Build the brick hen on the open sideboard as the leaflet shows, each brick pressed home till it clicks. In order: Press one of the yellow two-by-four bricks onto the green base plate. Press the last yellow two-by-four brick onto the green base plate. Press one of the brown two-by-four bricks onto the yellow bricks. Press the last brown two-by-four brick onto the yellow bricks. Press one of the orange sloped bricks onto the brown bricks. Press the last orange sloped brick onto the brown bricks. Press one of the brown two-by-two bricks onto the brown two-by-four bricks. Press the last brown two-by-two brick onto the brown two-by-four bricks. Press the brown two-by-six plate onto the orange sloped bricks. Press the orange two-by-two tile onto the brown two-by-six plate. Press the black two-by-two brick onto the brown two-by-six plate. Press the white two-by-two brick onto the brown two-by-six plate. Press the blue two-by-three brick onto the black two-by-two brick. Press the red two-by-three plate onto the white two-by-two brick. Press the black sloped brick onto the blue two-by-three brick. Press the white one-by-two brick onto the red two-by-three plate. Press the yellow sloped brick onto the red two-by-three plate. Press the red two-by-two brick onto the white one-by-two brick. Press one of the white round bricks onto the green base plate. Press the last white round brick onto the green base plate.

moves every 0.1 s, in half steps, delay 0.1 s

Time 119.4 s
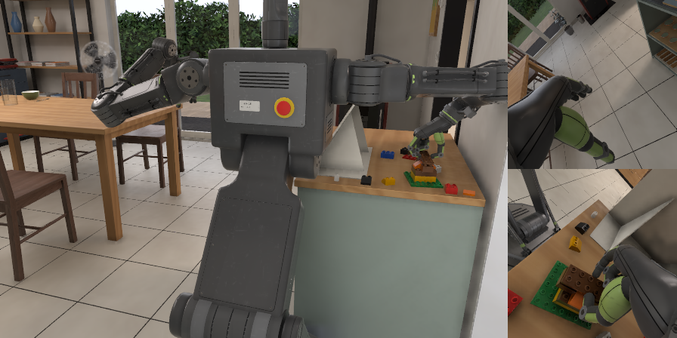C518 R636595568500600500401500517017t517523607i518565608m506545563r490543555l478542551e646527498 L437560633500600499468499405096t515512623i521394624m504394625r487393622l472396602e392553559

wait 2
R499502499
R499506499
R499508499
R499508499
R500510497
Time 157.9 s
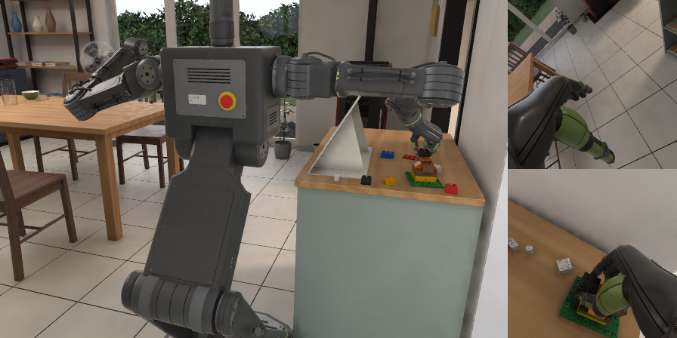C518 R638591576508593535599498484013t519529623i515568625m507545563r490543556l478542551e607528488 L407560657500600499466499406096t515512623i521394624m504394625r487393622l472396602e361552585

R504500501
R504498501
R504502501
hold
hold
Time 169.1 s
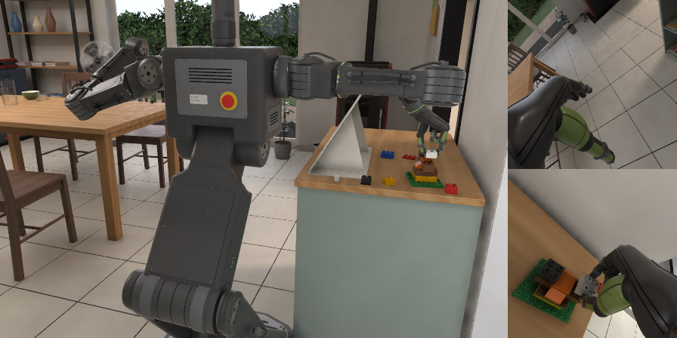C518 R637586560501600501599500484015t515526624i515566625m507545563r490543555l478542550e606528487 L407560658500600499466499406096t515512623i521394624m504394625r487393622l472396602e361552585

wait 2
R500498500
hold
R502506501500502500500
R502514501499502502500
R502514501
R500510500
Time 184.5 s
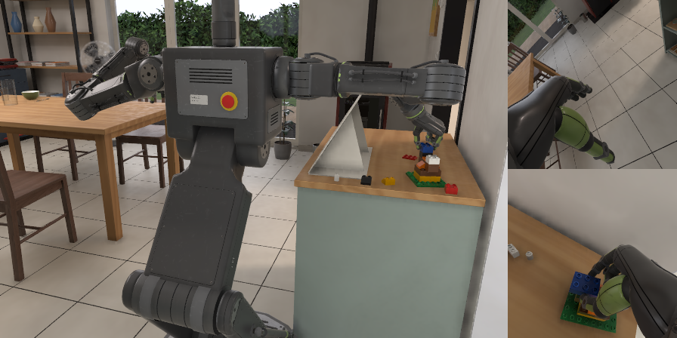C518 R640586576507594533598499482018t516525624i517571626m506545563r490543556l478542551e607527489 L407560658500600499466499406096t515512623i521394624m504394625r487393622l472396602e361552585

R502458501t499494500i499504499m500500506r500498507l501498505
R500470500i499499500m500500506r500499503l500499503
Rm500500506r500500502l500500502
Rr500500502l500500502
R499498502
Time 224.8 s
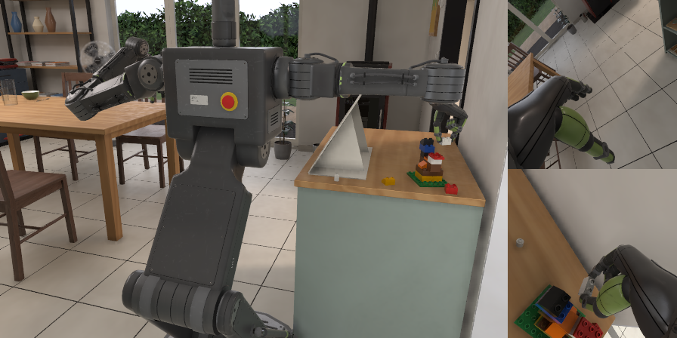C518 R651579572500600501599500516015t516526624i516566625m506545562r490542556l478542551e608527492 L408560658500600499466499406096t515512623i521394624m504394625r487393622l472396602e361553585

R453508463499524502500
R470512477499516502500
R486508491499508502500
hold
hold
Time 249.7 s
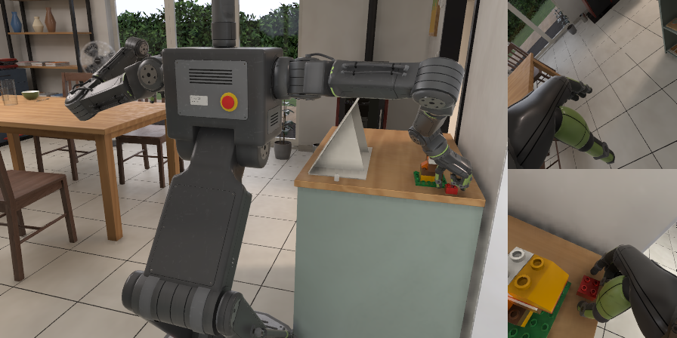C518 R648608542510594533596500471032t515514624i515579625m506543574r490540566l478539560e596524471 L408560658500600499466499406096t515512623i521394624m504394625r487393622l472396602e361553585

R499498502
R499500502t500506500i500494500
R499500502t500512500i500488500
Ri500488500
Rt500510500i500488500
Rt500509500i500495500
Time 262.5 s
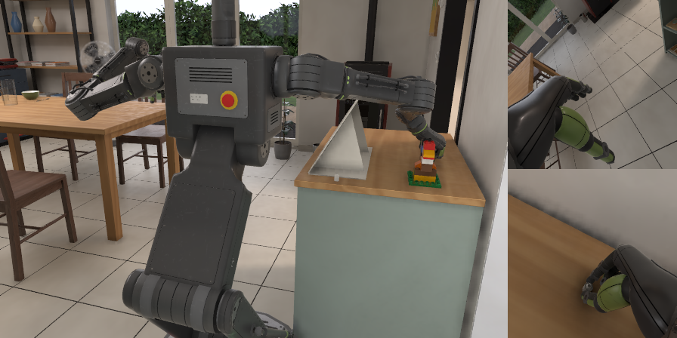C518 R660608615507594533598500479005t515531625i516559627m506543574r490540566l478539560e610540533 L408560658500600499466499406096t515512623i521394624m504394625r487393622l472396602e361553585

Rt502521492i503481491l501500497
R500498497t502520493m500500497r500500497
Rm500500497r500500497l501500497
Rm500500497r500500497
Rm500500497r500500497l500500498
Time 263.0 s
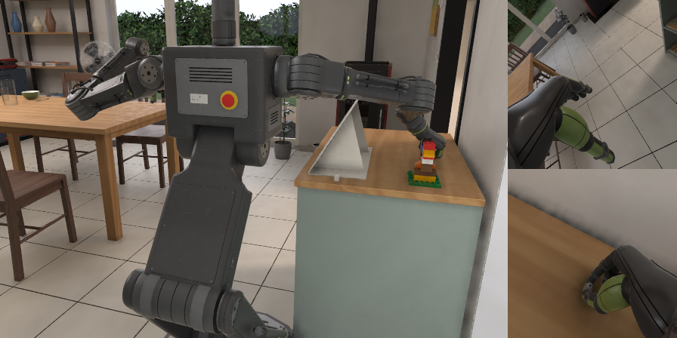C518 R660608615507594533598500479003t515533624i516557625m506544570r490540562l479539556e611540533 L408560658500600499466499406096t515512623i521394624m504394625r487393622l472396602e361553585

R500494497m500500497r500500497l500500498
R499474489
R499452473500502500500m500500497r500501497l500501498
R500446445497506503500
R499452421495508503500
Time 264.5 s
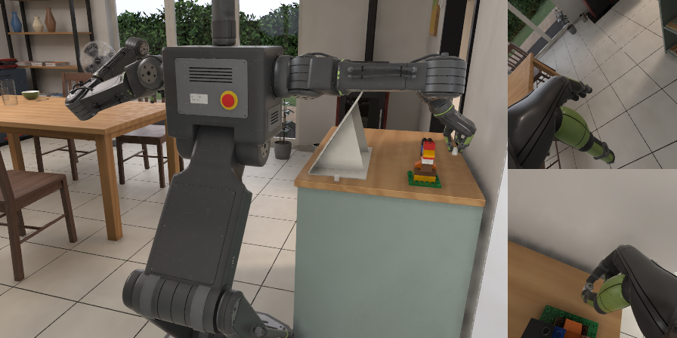C518 R657584561507596528594503465003t515533624i516557625m506545563r490543556l478542551e605523484 L408560658500600499466499406096t515512623i521394624m504394625r487393622l472396602e361552585

R427508431501508498500
R420516449503508497500
R418534483501510498500
R425546518501512498500
R439554548501512496500
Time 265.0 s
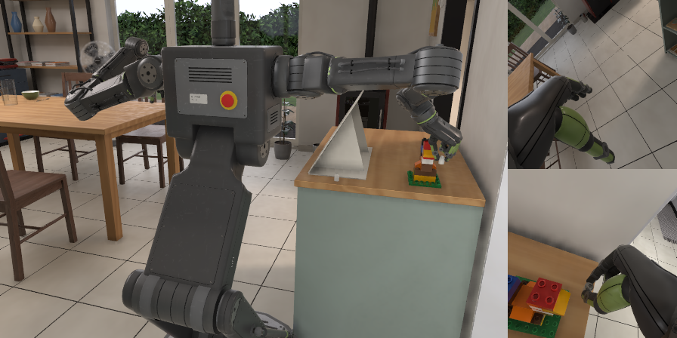C518 R637588545511595529591502458003t515533624i516557625m506545563r490543556l478542551e595518470 L407560657500600499466499406096t515512623i521394624m504394625r487393622l472396602e361552585

R454554558501512496500
R469548550503510497500
R480540533503508497500
R489522517
R495506503
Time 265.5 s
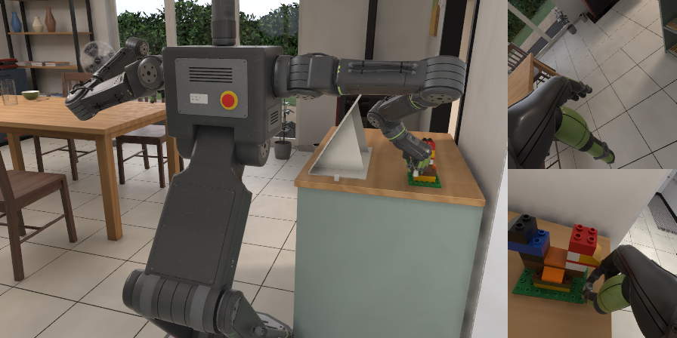C518 R626601557518594530586500449003t515533624i516557625m506545563r490543556l478542551e606525488 L408560658500600499466499406096t515512623i521394624m504394625r487393622l472396602e361552585

hold
hold
R497506503
R496512505
R497512503
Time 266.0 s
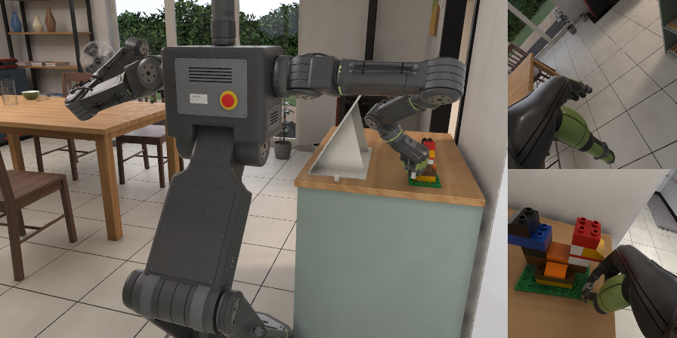C518 R625603558518594530586500449003t515533624i516557625m506545563r490543556l478542551e607525489 L407560658500600499466499406096t515512623i521394624m504394625r487393622l472396602e361552585

R499508502
R500504500
hold
hold
hold
R499500502
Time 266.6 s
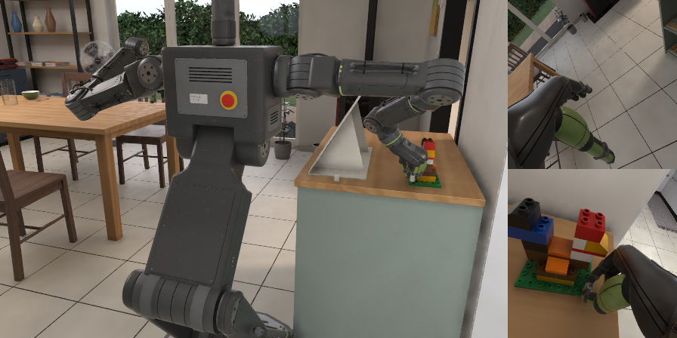C518 R624605558518594530586500449003t515533624i516557625m506545563r490543556l478542551e607526491 L407560658500600499466499406096t515512623i521394624m504394625r487393622l472396602e361552585

hold
hold
R500500500
R500504500
R500510500
R498510499
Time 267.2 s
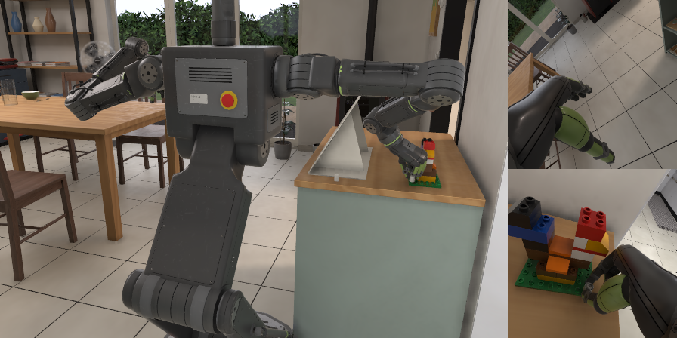C518 R624606558518594530586500449003t515533624i516557625m506545563r490543556l478542551e608526491 L407560658500600499466499406096t515512623i521394624m504394625r487393622l472396602e361552585

R500498500
hold
hold
hold
hold
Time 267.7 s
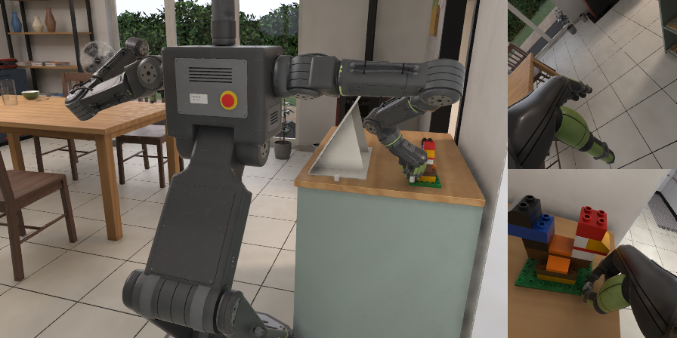C518 R624606558518594530586500449003t516533624i516558625m506545563r490543556l478542551e608526491 L408560658500600499466499406096t515512623i521394624m504394625r487393622l472396602e361553585

hold
hold
R501502498
R500504500
R500506500
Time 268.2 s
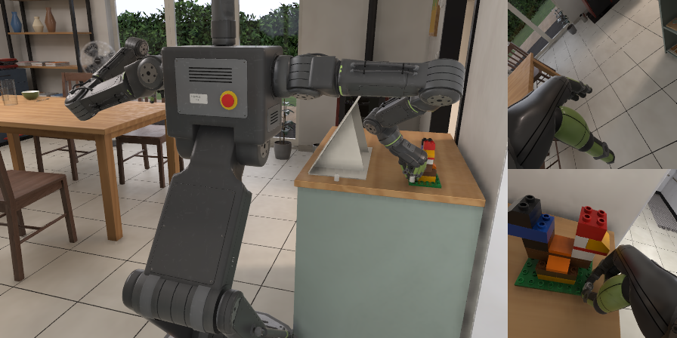C518 R624606558518594530586500449003t516533624i516558625m506545563r490543556l478542551e608526491 L407560658500600499466499406096t515512623i521394624m504394625r487393622l472396602e361552585

hold
R500506500
hold
R500504500
R500502500
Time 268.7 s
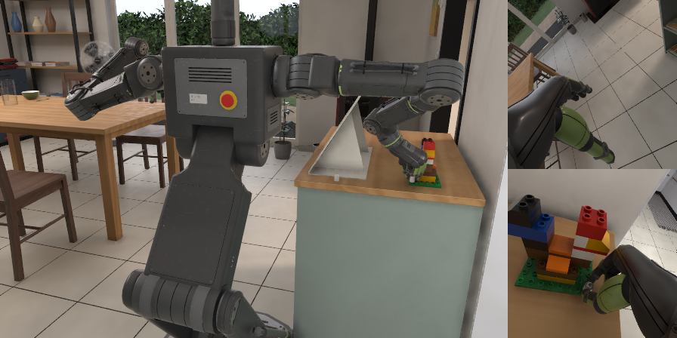C518 R624606558518594530586500449003t516533624i516558625m506545563r490543556l478542551e608526491 L407560658500600499466499406096t515512623i521394624m504394625r487393622l472396602e361552585

hold
R502500501
R503500500
hold
R500498497
R500500497
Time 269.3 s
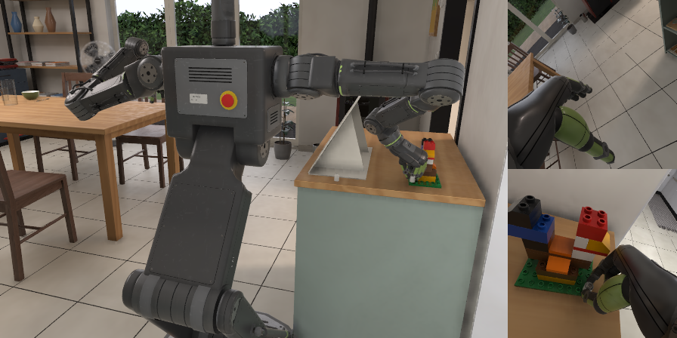C518 R624606558518594530586500449003t516533624i516558625m506545563r490543556l478542551e608526491 L407560658500600499466499406096t515512623i521394624m504394625r487393622l472396602e361553585

R500502497
R500504500
R500506500
hold
hold
R497504500
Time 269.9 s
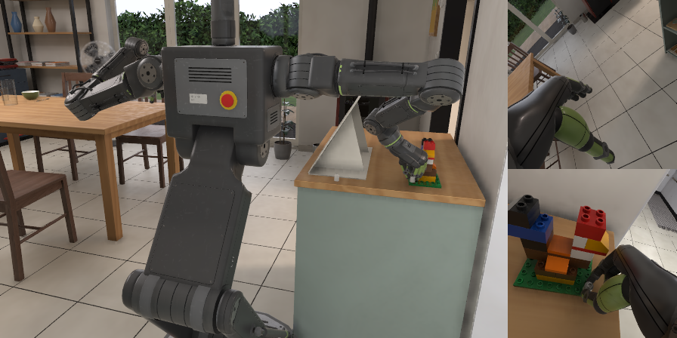C518 R624606558518594530586500449003t516533624i516558625m506545563r490543556l478542551e608526491 L407560658500600499466499406096t515512623i521394624m504394625r487393622l472396602e361552585

R496502502
hold
R496500505
hold
R498500506
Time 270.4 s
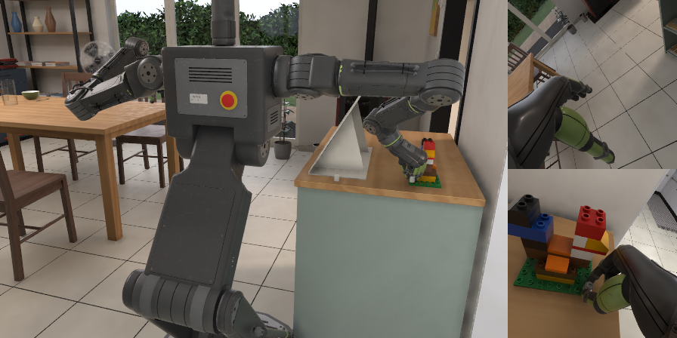C518 R624606558518594530586500449003t516533624i516558625m506545563r490543556l478542551e608526491 L407560658500600499466499406096t515512623i521394624m504394625r487393622l472396602e361552585

R502496504
R503498503
R500502500
R498506499
R498508499
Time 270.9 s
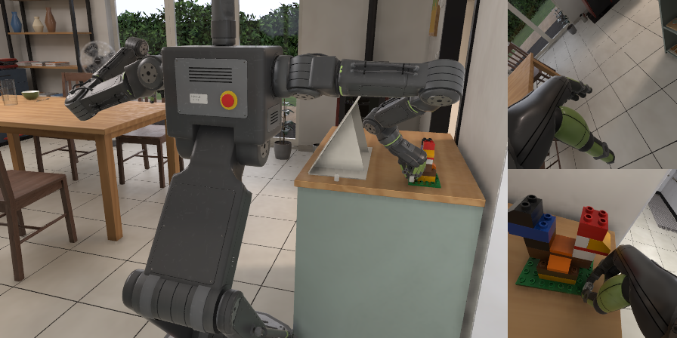C518 R624606559518594530586500449003t516533624i516558625m506545563r490543556l478542551e608527492 L407560658500600499466499406096t515512623i521394624m504394625r487393622l472396602e361552585

R498508499
hold
R503506497
R504504498t500519493
R504504498
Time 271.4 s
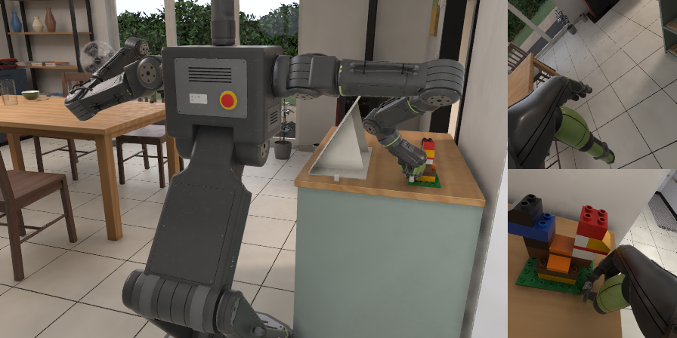C518 R624606559518594530586500449003t517533624i516558625m506545563r490543556l478542551e608526492 L407560658500600499466499406096t515512623i521394624m504394625r487393622l472396602e361552585

R504502495
R505502494
R507502495
R504498495
R504500495
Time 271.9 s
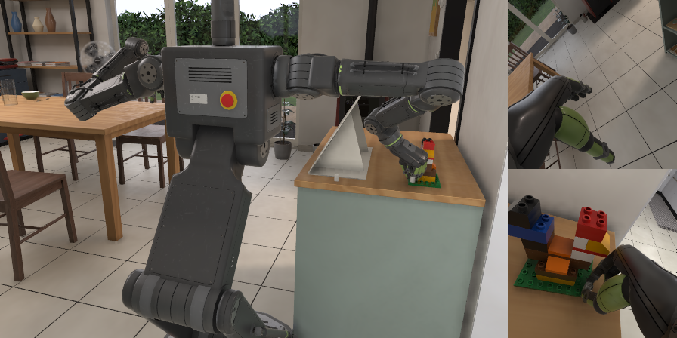C518 R625606558518594530586500449003t516533624i516558625m506545563r490543556l478542551e608526491 L407560658500600499466499406096t515512623i521394624m504394625r487393622l472396602e361553585

R503500497
R498498499
R496500499
R497502500
R500506500
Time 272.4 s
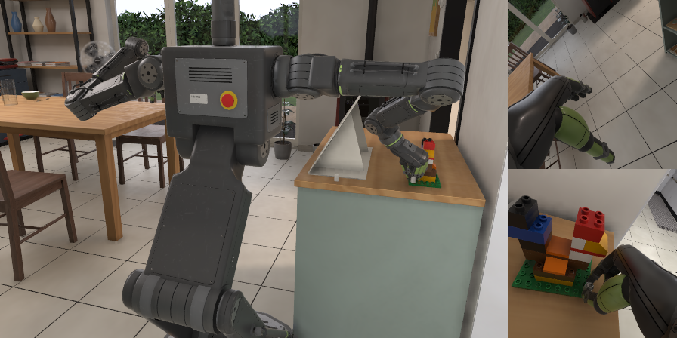C518 R625606558518594530586500449003t515533624i516558625m506545563r490543556l478542551e607526491 L407560658500600499466499406096t515512623i521394624m504394625r487393622l472396602e361552585

R500506500
R499504502
R499504502
R497502500
R494502500
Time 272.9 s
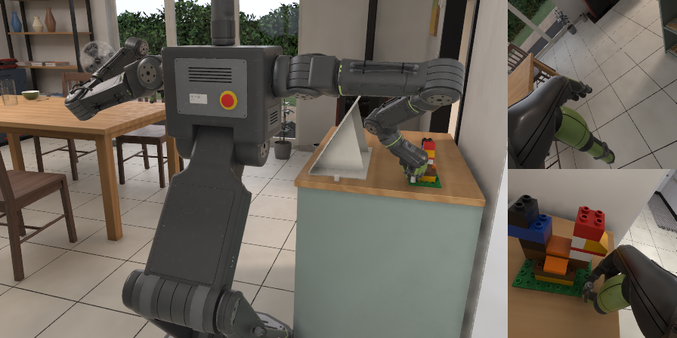C518 R625606558518594530586500449003t515534624i516558625m506545563r490543556l478542551e608526491 L407560658500600499466499406096t515512623i521394624m504394625r487393622l472396602e361552585

R496502502
R496500502
hold
R497498503
R498498506
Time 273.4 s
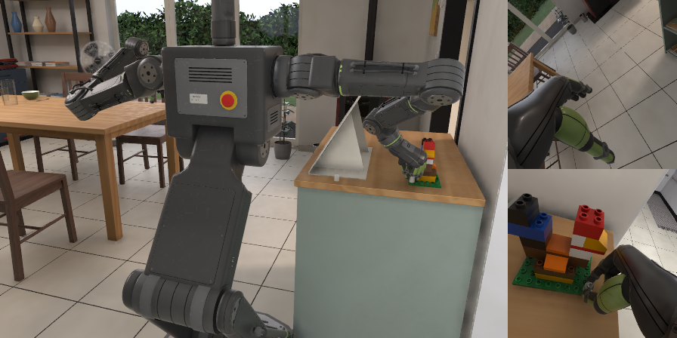C518 R624606558518594530586500449003t515534624i516558625m506545563r490543556l478542551e608526491 L407560658500600499466499406096t515512623i521394624m504394625r487393622l472396602e361552585

R500500503
R501502498
R501504498
R500506500
R501506498
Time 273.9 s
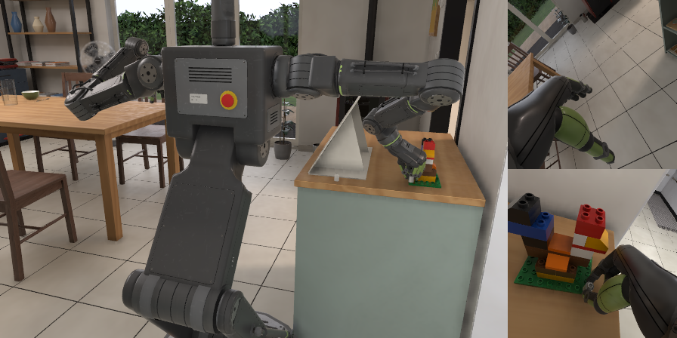C518 R623606558518594530586500449003t515533624i516558625m506545563r490543556l478542551e608526491 L407560658500600499466499406096t515512623i521394624m504394625r487393622l472396602e361552585

R503506497
R503504500t503519494i503481493
R502502501
hold
hold
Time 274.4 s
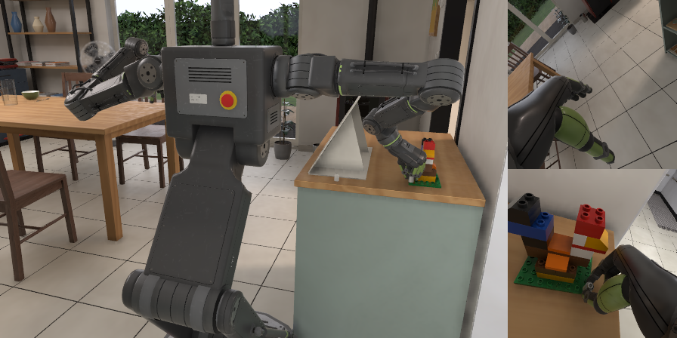C518 R623606558518594530586500449003t515533624i516558625m506545562r490543556l478542551e608526491 L407560658500600499466499406096t515512623i521394624m504394625r487393622l472396602e361552585

R500506500
R500508500
hold
R503506503
R503504505
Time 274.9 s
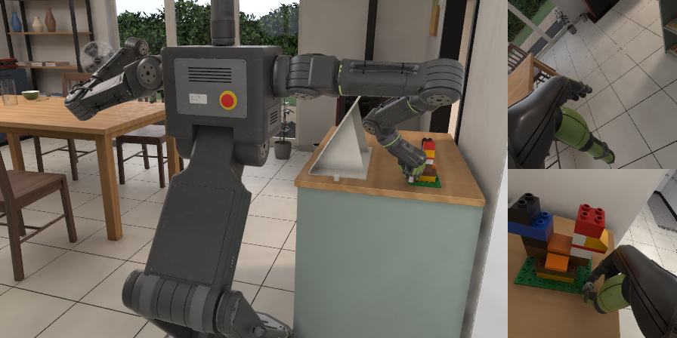C518 R623606558518594530586500449003t515533624i516558625m506545562r490543556l478542551e608526492 L407560658500600499466499406096t515512623i521394624m504394625r487393622l472396602e361552585

R503504505
R503502505
R503502505
R505502504
R503498503
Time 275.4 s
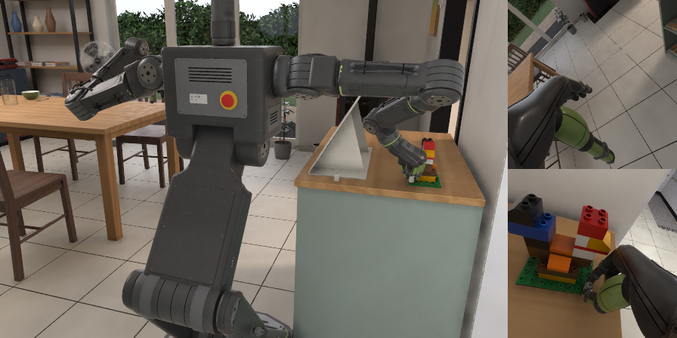C518 R624606559518594530586500449003t515533624i516558626m506545562r490543556l478542551e608527492 L407560658500600499466499406096t515512623i521394624m504394625r487393622l472396602e361553585

R500498500
R500502500
R500504500
R500506500
R500508500
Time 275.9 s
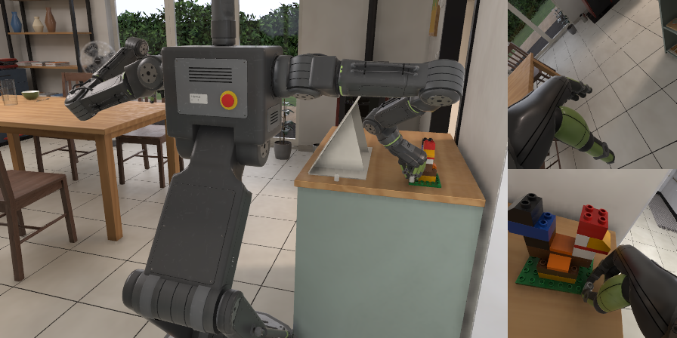C518 R624606559518594530586500449003t515533624i516558626m506545562r490543556l478542551e608527492 L407560658500600499466499406096t515512623i521394624m504394625r487393622l472396602e361552585

R501506498
hold
R500504497
R501506498
R501508498
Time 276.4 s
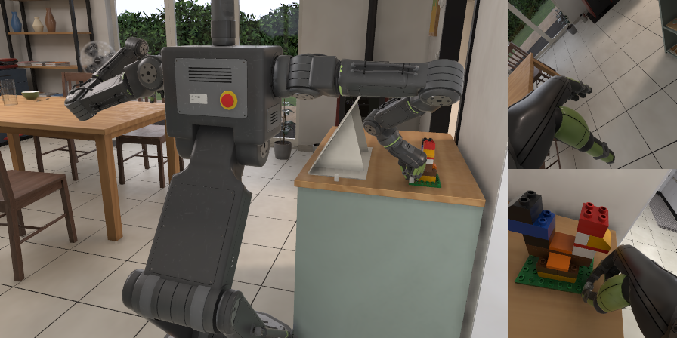C518 R624607559518594530586500449003t516533624i516558626m506545562r490543556l478542551e608527493 L407560658500600499466499406096t515512623i521394624m504394625r487393622l472396602e361552585

hold
R501508498
R501510498
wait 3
R503500500500500500500
hold
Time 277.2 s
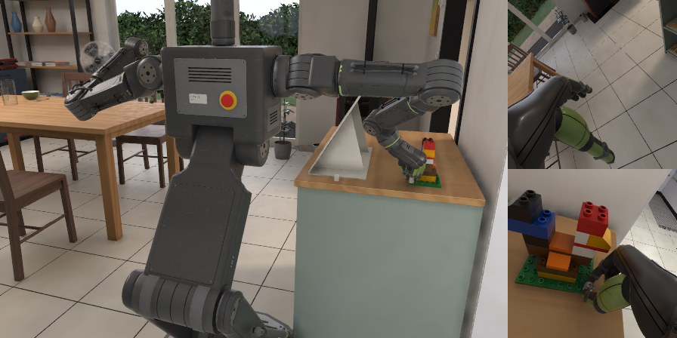C518 R624607559518594530586500449003t516533624i516558626m506545562r490543556l478542551e608527493 L407560658500600499466499406096t515512623i521394624m504394625r487393622l472396602e361553585

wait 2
R500502500
Rt501513496i502486495
Rt500504499i500496499
R500500500t500499500i500501500
R500498500t500497500i500503500
Rt500495500i499506500m500500501
R500498500t500488500i499513499m500500502r500499502l500500503
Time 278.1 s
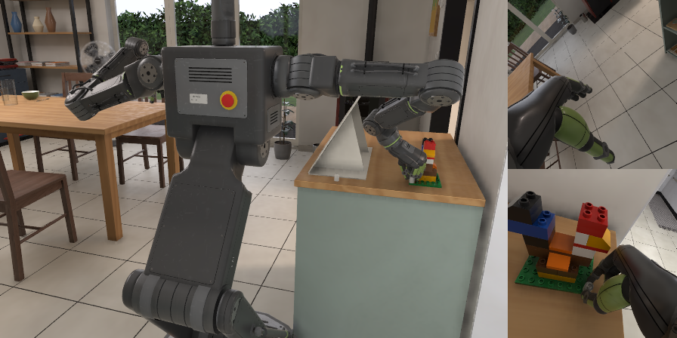C518 R624607559518594530586500449006t515531624i516560626m506545562r490543556l478542551e608527492 L407560658500600499466499406096t515512623i521394624m504394625r487393622l472396602e361552585

R500492500t500491500i499511499m500499507r500498506l501498505
R500480500t500495500i500506500m500499505r500498504l501497506
R500470497500498500500m500499508r500499507l500499503
R498462490500488500500t500501500r500499505l500500502
R498458480503476500500m500500505l500500502
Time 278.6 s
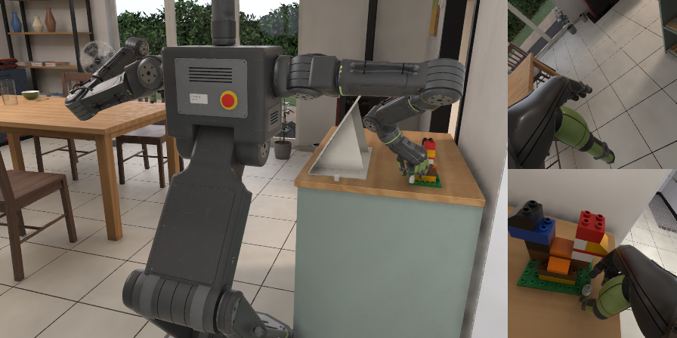C518 R624603559518594530586500450021t515522624i515572626m506544569r490541561l478540556e607526491 L408560658500600499466499406096t515512623i521394624m504394625r487393622l472396602e361552585

R496460473503468500500r500500502
R495462469503464500500r500500501
R495462469503462500500l501500501
R496460468503462500500
R496462468504462501500
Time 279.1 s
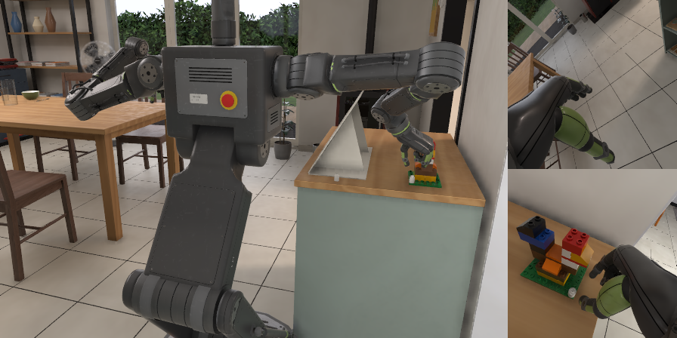C518 R623593552509593536597500477020t515523624i515571626m506544574r490540566l478540558e596515472 L407560657500600499466499406096t515512623i521394624m504394625r487393622l472396602e361552585

R493462468504462501500l500499501e425452440
R489462467504462501500e425448452
R482464469504462501500e429440466
R471478478503462500500
R461496491502462501500
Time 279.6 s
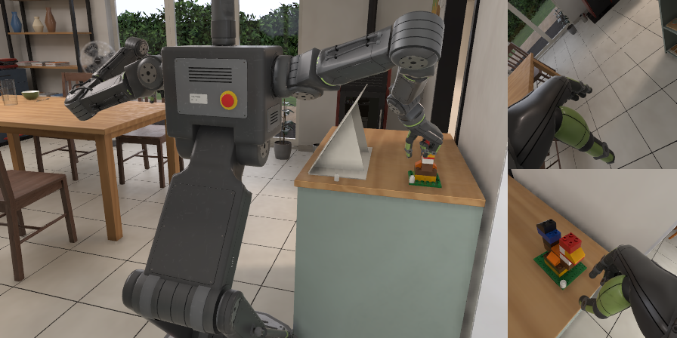C518 R620582543495592539599500512020t515523624i515571626m506544574r490540566l479539560e577501458 L407560657500600499466499406096t515512623i521394624m504394625r487393622l472396602e361552585

R455514507503462503500
R456524518503462503500
R457526526503460503500
R456522528503462503500
R454516529502462501500
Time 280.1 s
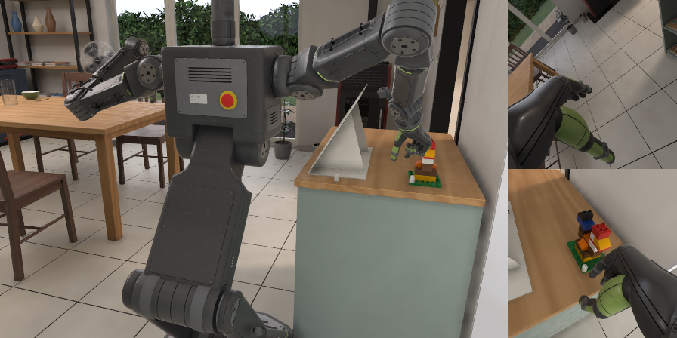C518 R607586544480591537588501547020t515523624i515571626m506544574r490540566l479539560e575496458 L407560657500600499466499406096t515512623i521394624m504394625r487393622l472396602e361552585

R454514529502462501500
R456512531502462501500
R459510530502462501500
R460510529502462501500
R460510529500462503500
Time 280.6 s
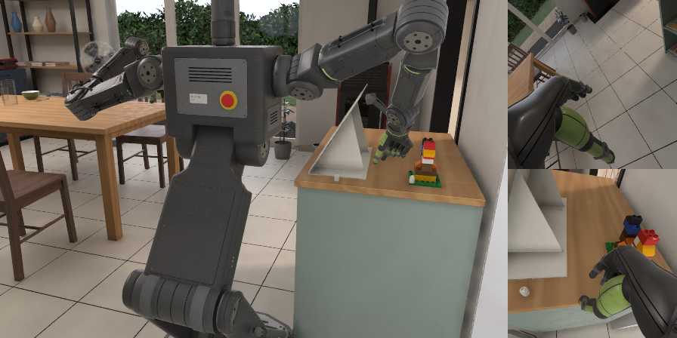C518 R594590552467590528566500575020t515523624i515571626m506544574r490540566l479539560e583495466 L407560657500600499466499406096t515512623i521394624m504394625r487393622l472396602e361552585

R463508529500464503500
R464508527502462501500
R464506527502462501500
R465506526502462501500
R467506524502462501500
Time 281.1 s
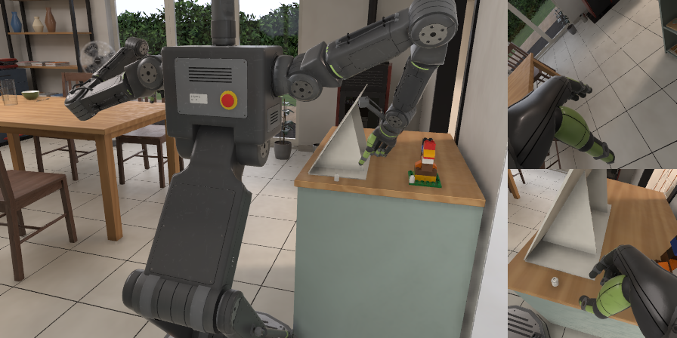C518 R583592559457589515535501594020t515523624i515571626m506544574r490540566l479539560e594493480 L407560658500600499466499406096t515512623i521394624m504394625r487393622l472396602e361552585

R467508524500464503500
R468508525499464502500
R468508525500462500500
R469508524502462501500
R469508521500462503500
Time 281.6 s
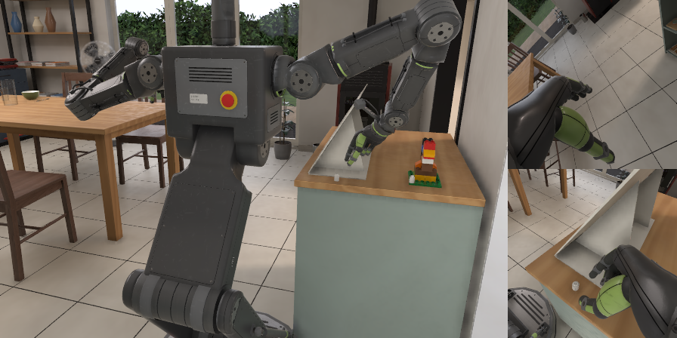C518 R574594565454589499499501600020t515523624i515571626m506544574r490540566l479539560e602493496 L407560658500600499466499406096t515512623i521394624m504394625r487393622l472396602e361552585

R472514518500462503500
R477516515502466501500
R487510510500480500500
hold
hold
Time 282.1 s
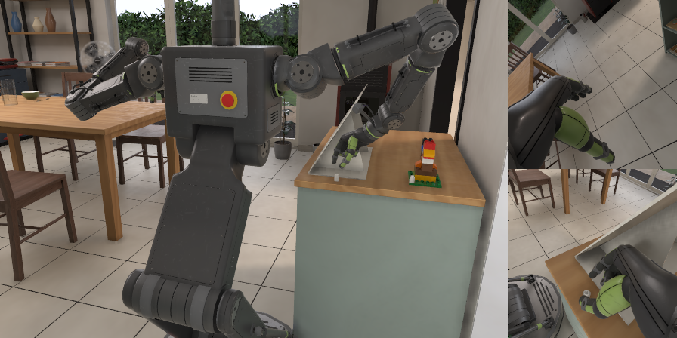C518 R567598568455588485469501595020t515523624i515571626m506544574r490540566l479539560e607497510 L408560658500600499466499406096t515512623i521394624m504394625r487393622l472396602e361552585

R501502498
R501522498
R501542498503500500500
R501546498
R501538498
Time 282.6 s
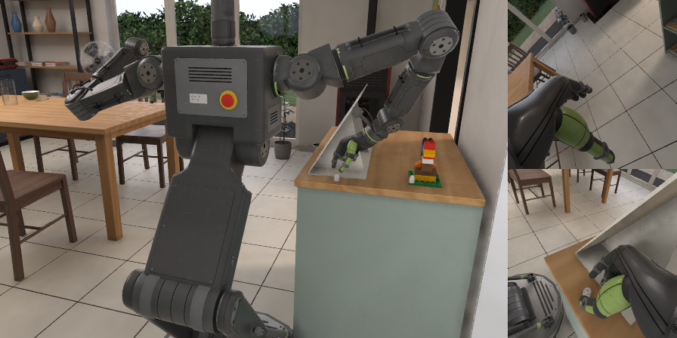C518 R567603568455588486469500595020t515523624i515571626m506544574r490540566l479539560e609502510 L407560658500600499466499406096t515512623i521394624m504394625r487393622l472396602e361552585

R501522498
hold
hold
hold
hold
hold
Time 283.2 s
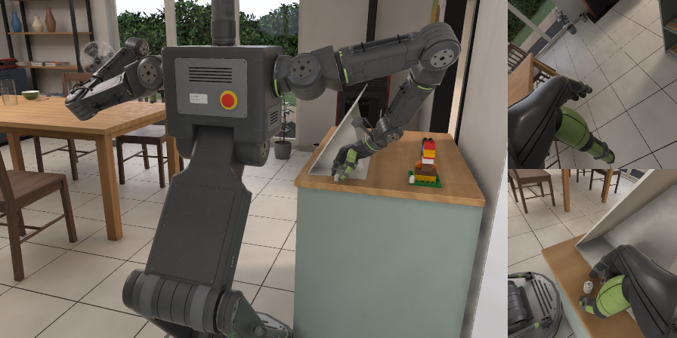C518 R567608568455588486469499595020t515523624i515571626m506544574r490540566l479539560e610507510 L407560658500600499466499406096t515512623i521394624m504394625r487393622l472396602e361552585

hold
R500498500
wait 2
R500500500t500505500i500494500
Re501506493
Ri500493500
Rt499504500i500493500
Rt500504500i501493500
